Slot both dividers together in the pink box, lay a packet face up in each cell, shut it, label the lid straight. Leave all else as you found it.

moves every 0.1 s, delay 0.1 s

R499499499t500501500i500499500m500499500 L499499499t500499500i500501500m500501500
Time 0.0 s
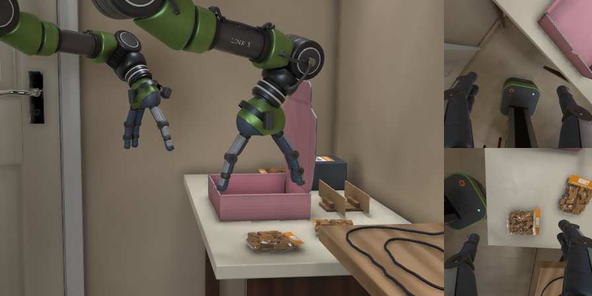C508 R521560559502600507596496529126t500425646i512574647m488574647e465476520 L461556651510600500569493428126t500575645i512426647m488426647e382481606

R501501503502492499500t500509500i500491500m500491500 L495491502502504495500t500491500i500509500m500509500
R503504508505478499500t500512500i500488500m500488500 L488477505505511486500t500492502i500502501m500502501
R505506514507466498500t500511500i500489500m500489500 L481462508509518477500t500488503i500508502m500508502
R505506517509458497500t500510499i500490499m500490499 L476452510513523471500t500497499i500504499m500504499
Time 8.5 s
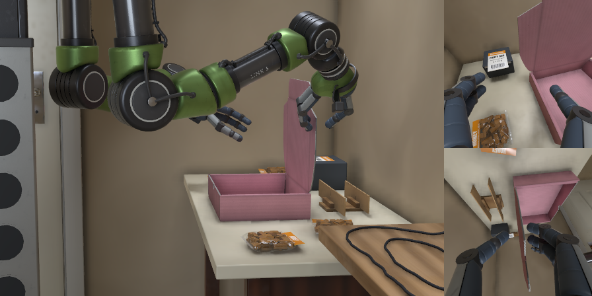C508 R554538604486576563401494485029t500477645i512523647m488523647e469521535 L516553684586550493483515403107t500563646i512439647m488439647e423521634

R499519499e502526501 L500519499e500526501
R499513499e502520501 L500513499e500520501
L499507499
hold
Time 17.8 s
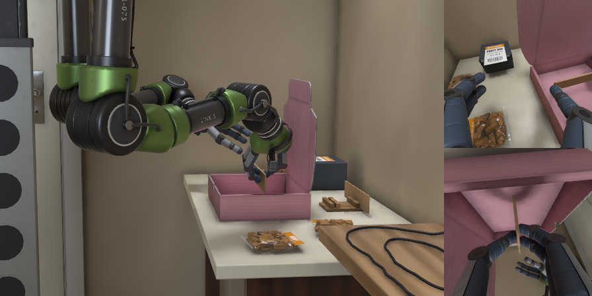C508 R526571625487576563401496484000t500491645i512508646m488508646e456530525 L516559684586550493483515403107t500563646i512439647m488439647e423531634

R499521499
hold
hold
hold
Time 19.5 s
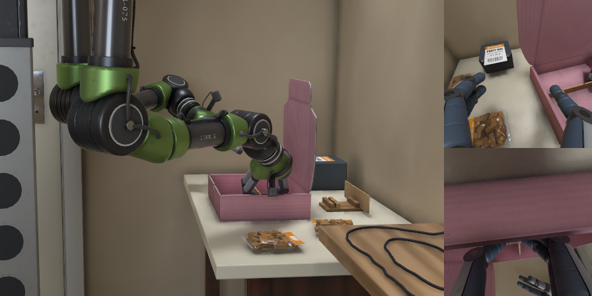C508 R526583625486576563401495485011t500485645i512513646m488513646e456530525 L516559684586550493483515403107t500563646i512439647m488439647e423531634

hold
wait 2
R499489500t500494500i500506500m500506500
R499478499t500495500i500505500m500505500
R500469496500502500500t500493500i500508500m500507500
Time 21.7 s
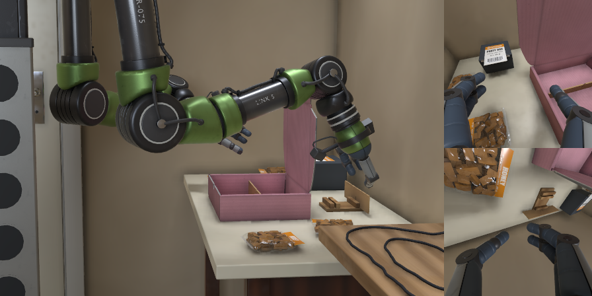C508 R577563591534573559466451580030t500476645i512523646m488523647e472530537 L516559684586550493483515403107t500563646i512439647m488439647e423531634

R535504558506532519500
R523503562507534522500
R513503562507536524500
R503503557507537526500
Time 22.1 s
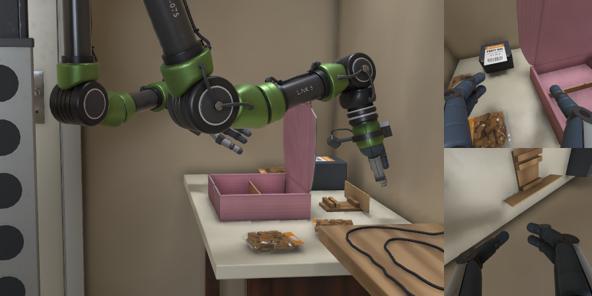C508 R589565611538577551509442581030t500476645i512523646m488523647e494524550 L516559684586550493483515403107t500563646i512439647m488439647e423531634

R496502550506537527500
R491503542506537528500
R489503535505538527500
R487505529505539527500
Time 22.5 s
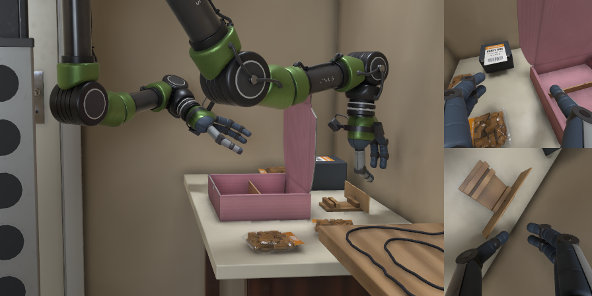C508 R589567628533585542559447562030t500476645i512523646m488523647e508513564 L516559685586550493483515403107t500563646i512439647m488439647e422531634

R486505524504539526500
R485506520503539525500
R485505517502536522500
R489504511501526516500
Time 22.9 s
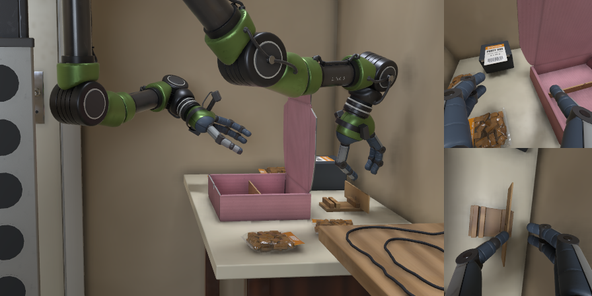C508 R584569636523592533591468525030t500476645i512523646m488523647e516505571 L516559685586550493483515403107t500563646i512439647m488439647e422531634

R494501505
hold
hold
hold
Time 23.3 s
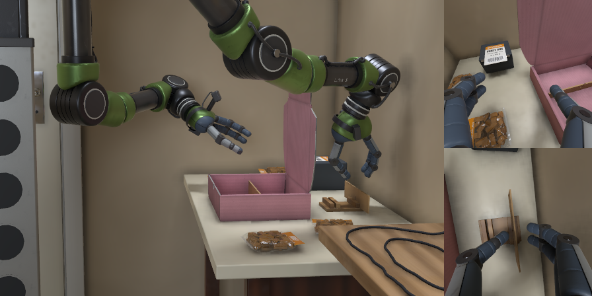C508 R582570638519594530597478508030t500476645i512523646m488523647e519502573 L516559685586550493483515403107t500563646i512439647m488439647e422531634

R500507498t500504500i500496500m500496500
R501515497t500505500i500495500m500495500
R501520497m500495500
R500520497i500499500m500498500
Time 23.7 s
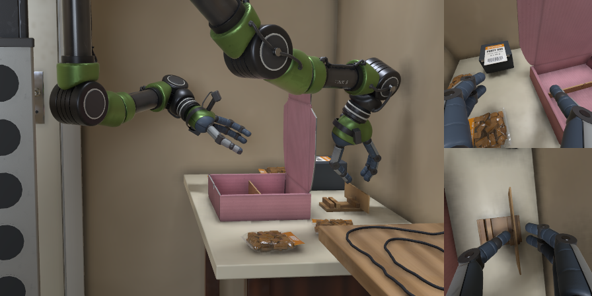C508 R582573638519594530597478508023t500480645i512520646m488520647e519501573 L516559684586550493483515403107t500563646i512439647m488439647e422531634

R499518498t500505498i500496499m500496499
R499515498t500501500i500499500m500499500
R499510499t500504499i500497499m500497499
Rt500498501i500501500m500501500
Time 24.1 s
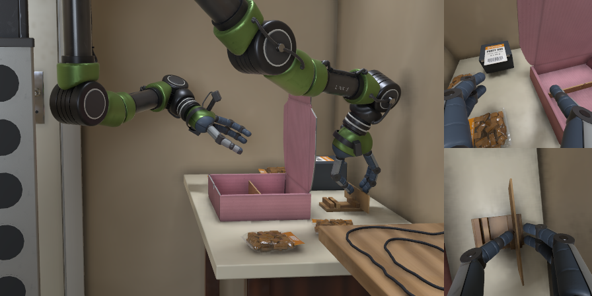C508 R582579638519594530597478508017t500483645i512517646m488517646e521499574 L516559684586550493483515403107t500563646i512439647m488439647e422531634

Rt500499501i500500501m500500501
Rt500502501i500498501m500497501
Rt500504500i500496500m500496500
Rt500505500i500495500m500494500
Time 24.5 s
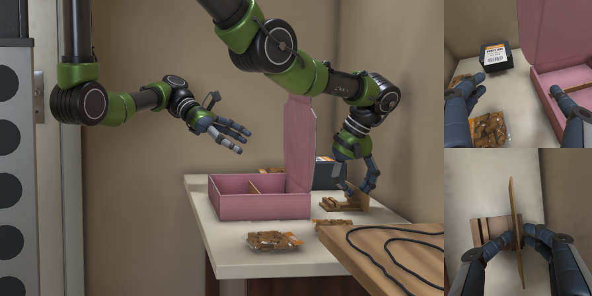C508 R582580638519594530597478508015t500484646i512516647m488516647e522498574 L516559684586550493483515403107t500563646i512439647m488439647e422531634

Rt500505500i500495500m500494500
Rt500505500i500495500m500495500
Rt500505500i500495500m500494500
Rt500505500i500495500m500494500
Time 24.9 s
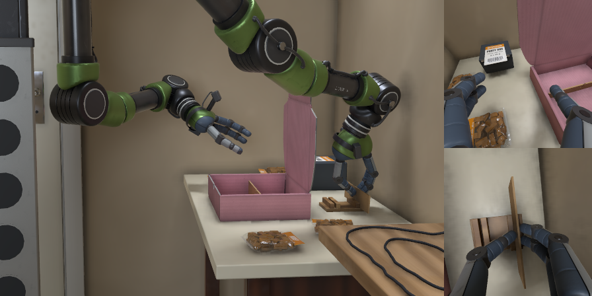C508 R582580638519594530597478508003t500490645i512511647m488509647e521498574 L516559684586550493483515403107t500563646i512439647m488439647e422531634

Rt500500499i500495500
Rt500503499i500498499m500498499
Rt500507497i500496498m500496497
Rt500508496m500496497
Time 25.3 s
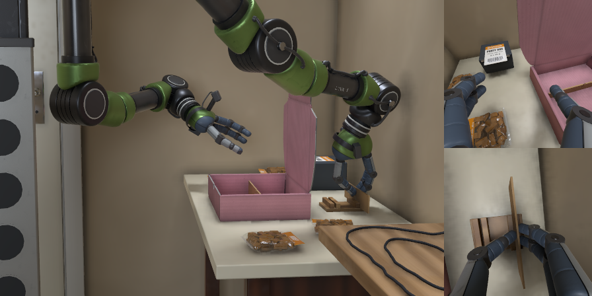C508 R582580638519594530597478508000t500490646i512508647m488507647e521498574 L516559684586550493483515403107t500563646i512439647m488439647e422531634

Rt500508497i500495498m500494498
R499497499m500494498
R499490499
R499482499
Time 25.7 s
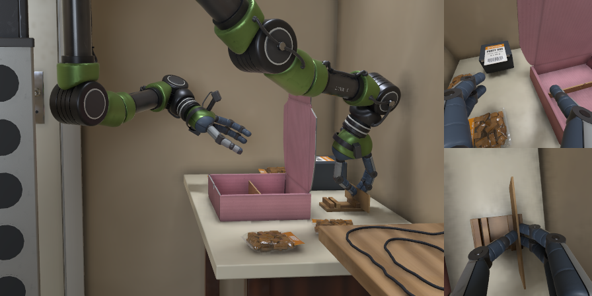C508 R582580638519594530597478508000t500492645i512508647m488507647e521498574 L516559685586550493483515403107t500563646i512439647m488439647e422531634

R499474499
R499471499
R499471499
R499474498
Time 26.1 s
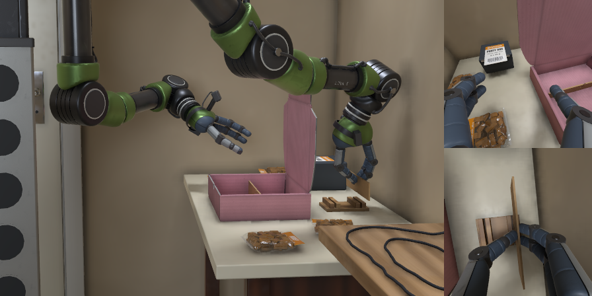C508 R582572638519594530597478508000t500492645i512508647m488507647e519501573 L516559684586550493483515403107t500563646i512439647m488439647e422531634

R500481499
hold
hold
hold
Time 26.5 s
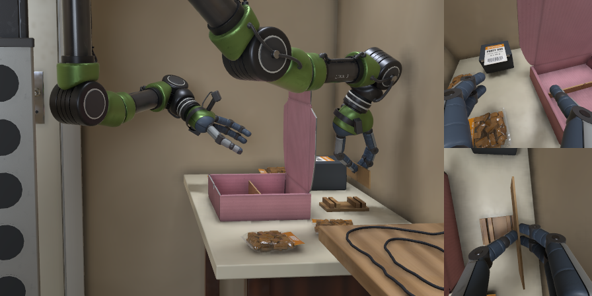C508 R582566638519594530597478508000t500492645i512508647m488507647e519502572 L516559684586550493483515403107t500563646i512439647m488439647e422531634

hold
R500500479502512502500t500512494i500490495m500490495
R501500458503525505500t500520489i500484492m500484492
R500499438505537508500t500523487i500482491m500481490
R498495431506542509500
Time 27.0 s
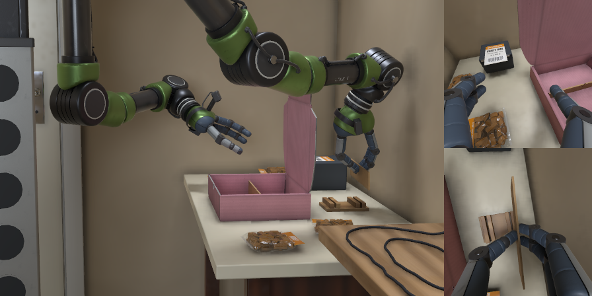C508 R583566633520594529598480497000t500493645i512508646m488507647e516506568 L516560685586550493483515403107t500563646i512439647m488439647e422531634

R492491429507543509500i500482491m500481490
R486486431507543509500
R478481436506542509500
R470476441506541509500
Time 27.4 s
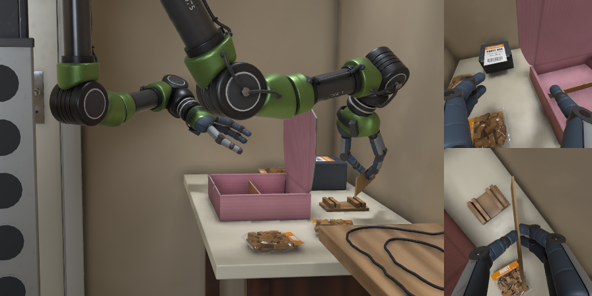C508 R581564609524594525586491450000t500493645i512508646m488507646e504519551 L516559684586550493483515403107t500563646i512439647m488439647e423531634

R461474447505539508500
R453474453504536507500
R446476462503533507500
R440478471502530506500
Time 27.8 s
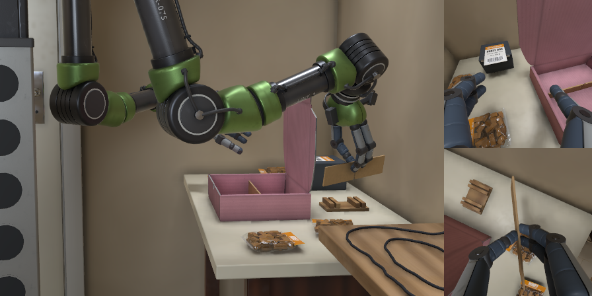C508 R567555589525595519551503414000t500493645i512508646m488507646e481529538 L516559684586550493483515403107t500563646i512439647m488439647e423531634

R435482481500528505500
R431487491499525504500
R430493503498522503500
R432498513497518502500
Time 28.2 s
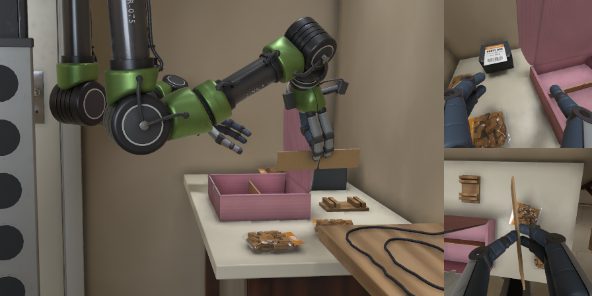C508 R545549583525596511521506402000t500493645i512508646m488507646e459530531 L516559684586550493483515403107t500563646i512439647m488439647e423531634

R437504527496514501500
R445509538495510500500
R457514550494506499500
R468517558494503499500
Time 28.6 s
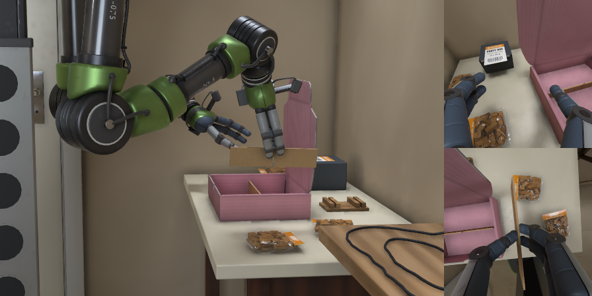C508 R527550591525597503506501400000t500493645i512508646m488507646e451529523 L516559684586550493483515403107t500563646i512439647m488439647e423531634

R481518565493500498500
R490519568493498498500
R499519569493496497500
R504518568493495498500
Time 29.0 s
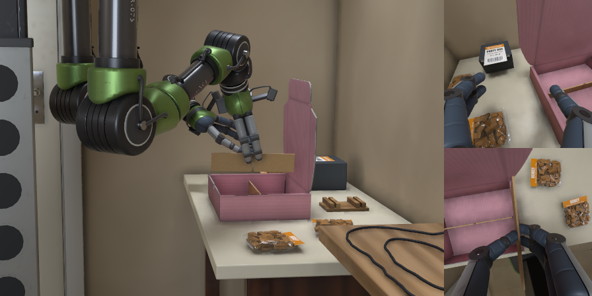C508 R520556611527596494504493400000t500493645i512508646m488507646e461530529 L516559684586550493483515403107t500563646i512439647m488439647e423531634

R508518563493494498500
R509519555494495498500
R507522538496496499500
R504523521
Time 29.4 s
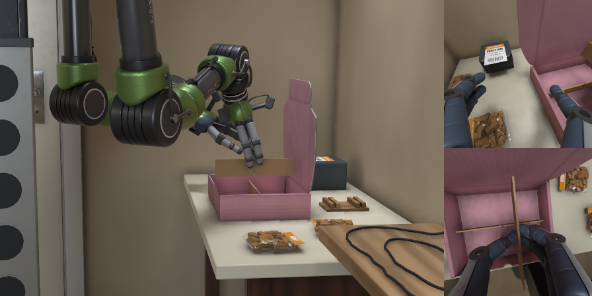C508 R522563633530595487509483402000t500493645i512508646m488507646e471529548 L516559685586550493483515403107t500563646i512439647m488439647e423531634

R501517507
hold
hold
hold
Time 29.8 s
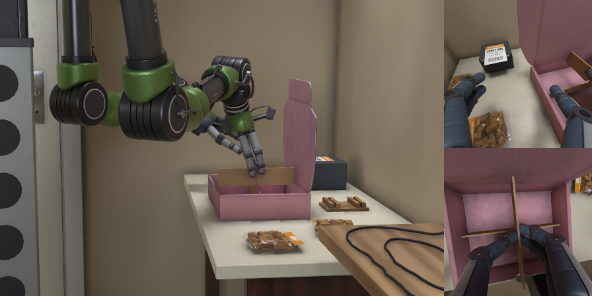C508 R523569638530594485511481402000t500493645i512508646m488507646e472528552 L516559685586550493483515403107t500563646i512439647m488439647e423531634

hold
R501502499501500500500
R502504498502500500500
R501507498
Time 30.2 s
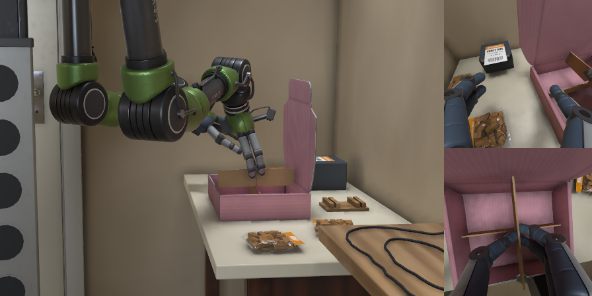C508 R523570639530594486511482402000t500493645i512508646m488507646e472528552 L516559685586550493483515403107t500563646i512439647m488439647e423531634

R500509498
R500510499
R500510499
R500510499
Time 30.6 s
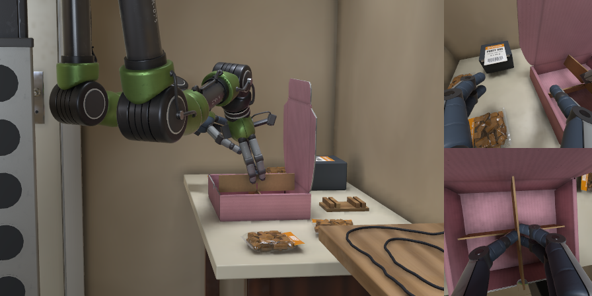C508 R524573638530594487511483402000t500493645i512508646m488507646e472529551 L516559685586550493483515403107t500563646i512439647m488439647e423531634

R499511499
R499512499
R499511499
R500508499
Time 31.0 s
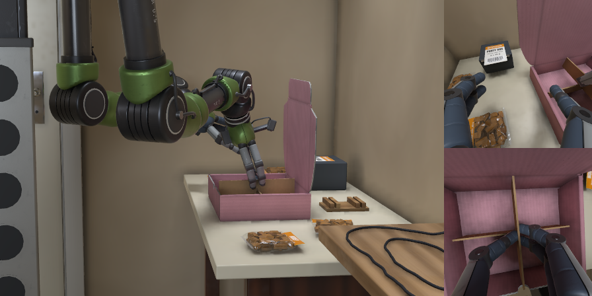C508 R524576638530594487511483402000t500493645i512508646m488507646e472529550 L516559684586550493483515403107t500563646i512439647m488439647e423531634

hold
Rt500520489i500481491m500480490
R499504498500500501500
hold
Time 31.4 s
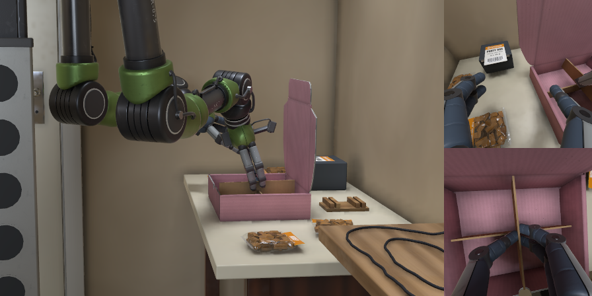C508 R524577638531594488511484402000t500494644i512508646m488507647e472529550 L516559684586550493483515403107t500563646i512439647m488439647e423531634

hold
hold
R499502498t500510495i500490496m500489495
R499500498t500501500i500499500m500499500
Rt500499500i500501500m500501500
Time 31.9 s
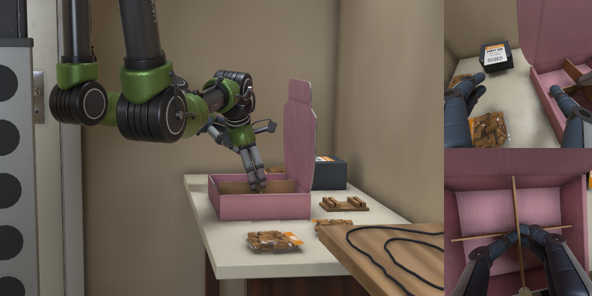C508 R524577638530595488511484402000t500493644i512508646m488507647e472529550 L516559684586550493483515403107t500563646i512439647m488439647e423531634

R499499499t500497500i500503500m500502500
R499493499t500496500i500503500m500503500
R499487499t500493500i500505499m500506499
R499481499t500493501i500504500
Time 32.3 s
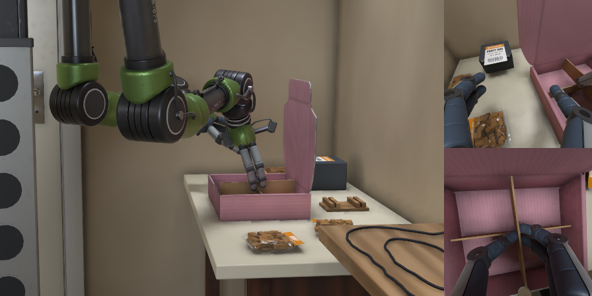C508 R524576638530595487511484402003t500491644i512511647m488510647e472529550 L516559685586550493483515403107t500563646i512439647m488439647e423531634

R499480500501500502500t500495501
R500485501505500506500
R501492503509500512500
R502497504511500515500
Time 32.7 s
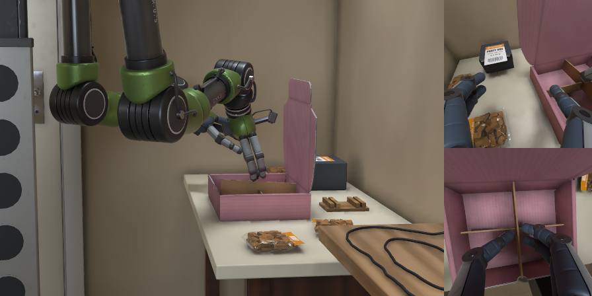C508 R524570639528596489511486402013t500484645i512514647m488515646e472529551 L516559685586550493483515403107t500563646i512439647m488439647e423531634

R502500505512500517500
R502501505513500517500
R502502504513500517500
R502504503509500512500
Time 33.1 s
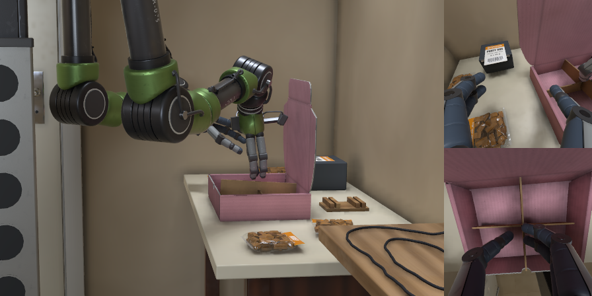C508 R524570641510600502512501401014t500484645i512514647m488515646e475528550 L516559685586550493483515403107t500563646i512439647m488439647e423531634

R501507501
R500510500
R499511499
R499512498m500500501
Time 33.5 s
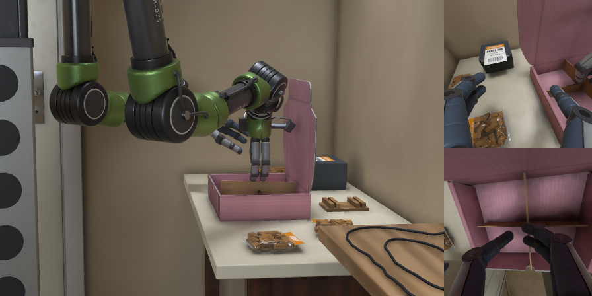C508 R524572642499599510512510401013t500484645i512514646m488515646e476528550 L516559684586550493483515403107t500563646i512439647m488439647e423531634

R499513498
R499515498i500502501
R499516498i500504502m500504502
Ri500505502
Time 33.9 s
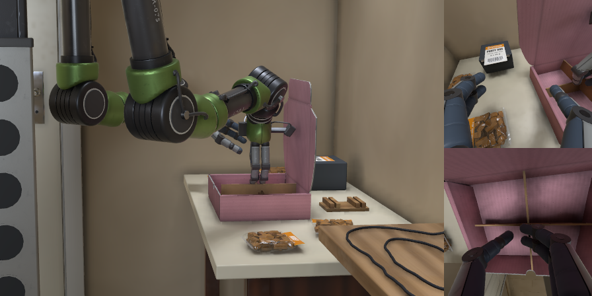C508 R524574642500599511512511401010t500484645i512511645m488511645e476528550 L516559684586550493483515403107t500563646i512439647m488439647e423530634

R499511497i500509503m500508503
R499504496i500510504m500511504
R499497495i500512504m500512504
R499491496i500513504m500513504
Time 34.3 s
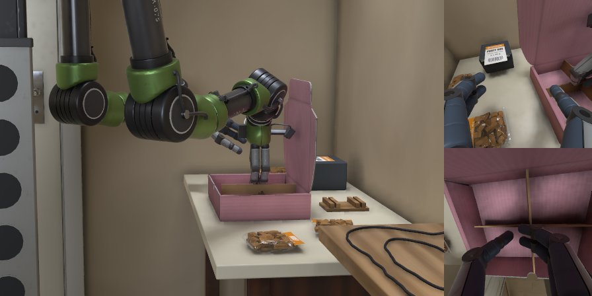C508 R525576643500599510512510401008t500484645i512509644m488509644e476528550 L516559685586550493483515403107t500563646i512439647m488439647e423531634

R498486496i500511503m500511503
R498487498501500500500i500502501m500504501
Ri500496499m500497499
R499497499i500494498m500494498
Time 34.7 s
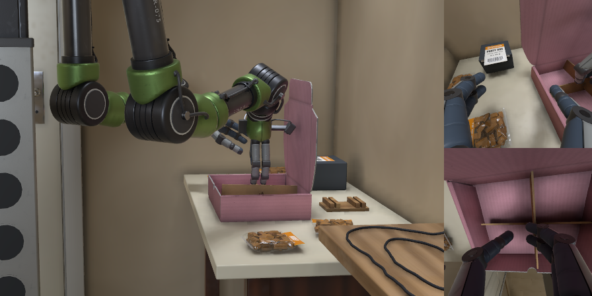C508 R524572642499599510512510401020t500484645i512521648m488521648e476528549 L516559684586550493483515403107t500563646i512439647m488439647e423531634

hold
hold
R501500497500502500500
R502502496500505500500
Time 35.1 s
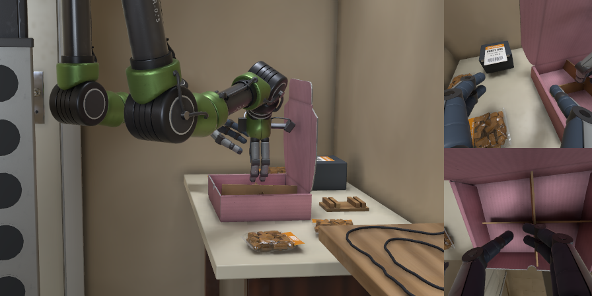C508 R524572642499599510512511401015t500484645i512516646m488516647e476528549 L516559685586550493483515403107t500563646i512439647m488439647e423531634

R501506495
R500509497
R499512498
R500513499
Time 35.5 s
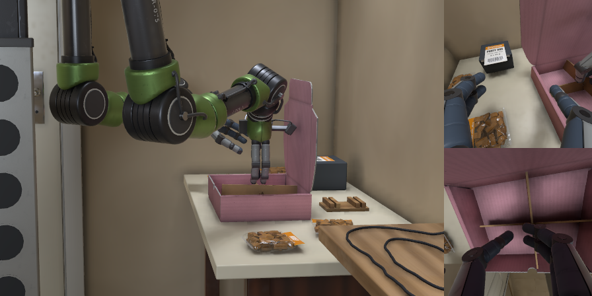C508 R525573641499599510508510401014t500484645i512516646m488515647e475529548 L516559684586550493483515403107t500563646i512439647m488439647e423531634

R500514500
R499515499
R499513498i500503502
R499510496m500505502
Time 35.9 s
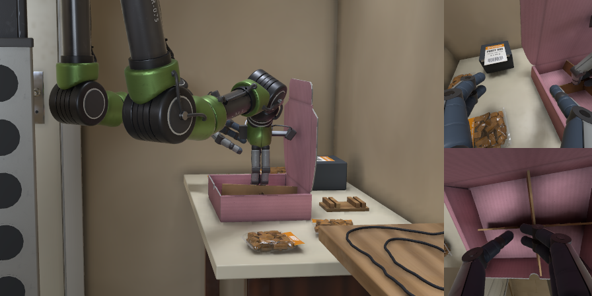C508 R525576641500599511507510401010t500484645i512511645m488511645e475528549 L516559685586550493483515403107t500563646i512439647m488439647e423530634

R499503496i500507503m500507503
R499495496m500508503
R499488497i500508503m500509503
R499482497i500507502
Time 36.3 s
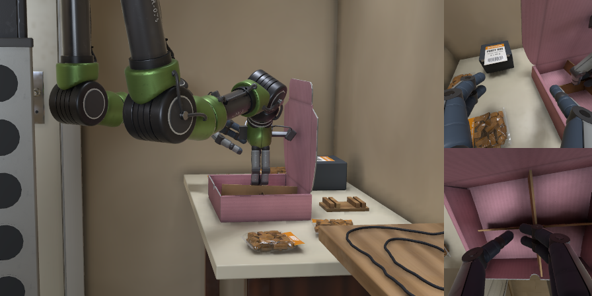C508 R525576641500600509507509401011t500484645i512512646m488513646e475529549 L516560685586550493483515403107t500563646i512439647m488439647e423531634

R499484498i500501500m500501500
R499490499i500498499m500498499
Rm500497499
Ri500498499
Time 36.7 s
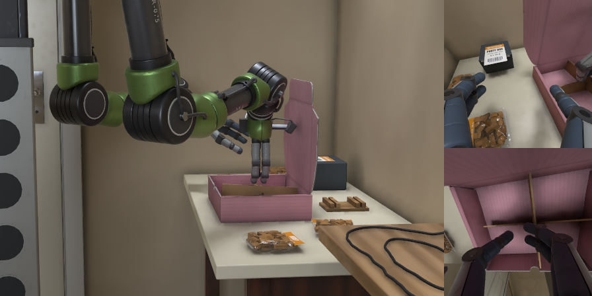C508 R525572641499599510507510401016t500484645i512517647m488518647e475529548 L516559684586550493483515403107t500563646i512439647m488439647e423531634

hold
R499499499m500499500
R499498497 L500499496495497503500t500492500i500508500m500508500
R498496493500498500500 L502499492486491509500t500488500i500511500m500511500
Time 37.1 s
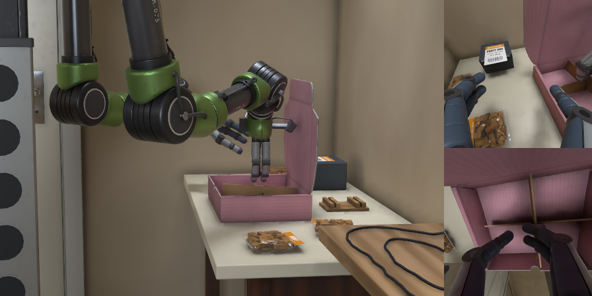C508 R525572641499599510507510401014t500484645i512515647m488515647e475529549 L516559685586550493483515403107t500563646i512439647m488439647e423531634

R498495490500497500500 L504499487477485516500t500488500i500511500m500511500
R498494488500497501500 L506499483470480521500t500488500i500511500m500511500
R498495489500497501500 L506499482468477523500t500488500i500511500m500511500
L505500482467476524500t500488500i500512500m500512500
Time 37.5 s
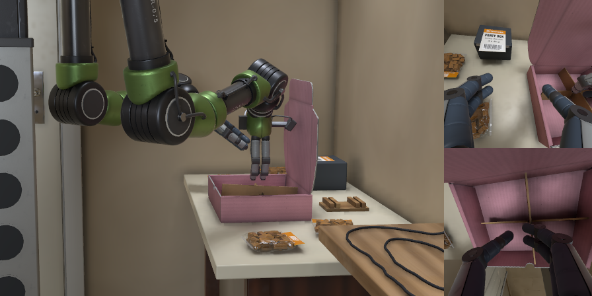C508 R524570638499599510510510401014t500484645i512515647m488515647e475529547 L517560681577563492500487401078t500548646i512452647m488452647e422531634

L504500482468475525500t500488500i500512500m500512500
L504500482469474525500t500488500i500512500m500512500
L505500482470474526500t500488500i500512500m500512500
L505500481471474527500t500496500i500508500m500508500
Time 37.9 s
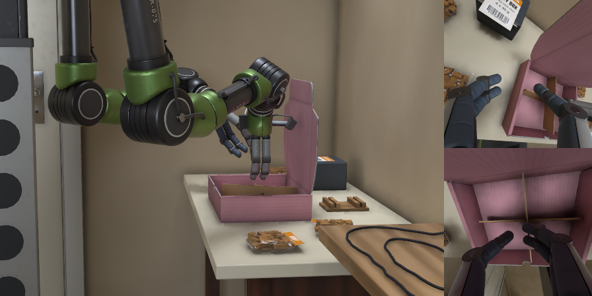C508 R524570637498599510512510401014t500484645i512515647m488515647e474529547 L519560675559580486536459416050t500533646i512466647m488466647e422531634

L506501480472474528500t500493498i500506499m500506499
L507502478474474530500t500496500i500503500m500503500
L508504476475473531500t500493499i500505499m500505499
L509507474477473531500t500486496i500511497m500511497
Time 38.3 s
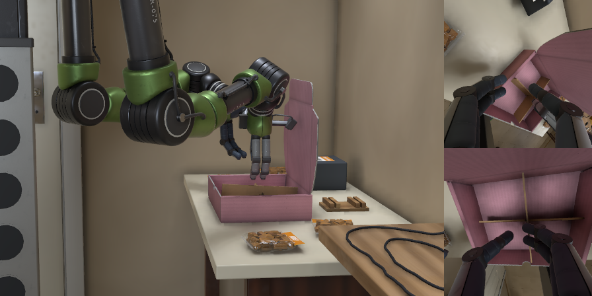C508 R524570637498599510512510401014t500484645i512515647m488515647e474529547 L520561668535590473572456447035t500526645i512473647m488473647e423531635

L509511471479472532500t500498500i500502500m500502500
L508517468481472533500t500504501
L508522466483472533500
L506525466486474531500
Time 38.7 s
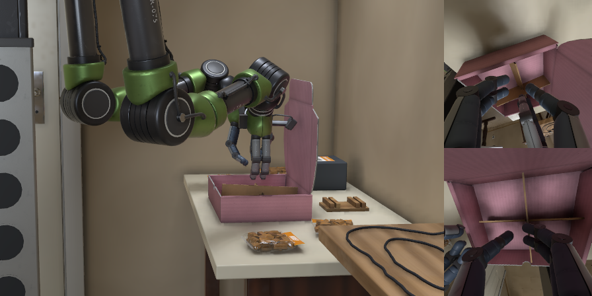C508 R524570637498599510512510401014t500484645i512515647m488515647e474529547 L523566658511591459596480483028t500523645i512477646m488477646e427531638

L504522473490480525500
L502513483494488515500
hold
hold
